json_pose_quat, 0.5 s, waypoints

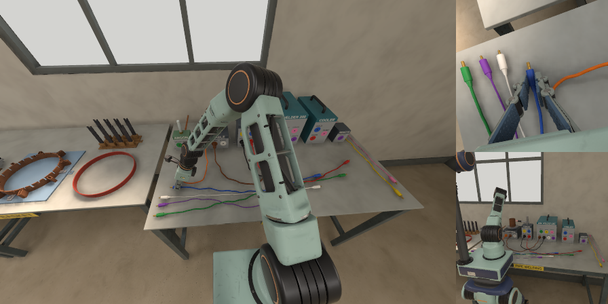R 430 355 808, 2 42 -91, 100 -5 0, 14. Base. Head -4 46. Camera 1 130 1481, 69 -5 -72, -7 -100 0
{"arm": {"position": [0.430, 0.355, 0.808], "rotation": [0.148, -0.709, -0.672, -0.154], "gripper": 0.014}, "base": [0.000, 0.000, 0.000], "head": [-0.071, 0.802]}

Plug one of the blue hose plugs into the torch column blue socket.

{"arm": {"position": [0.464, 0.284, 0.873], "rotation": [0.126, -0.799, -0.563, -0.172], "gripper": 0.000}, "head": [-0.068, 0.801]}
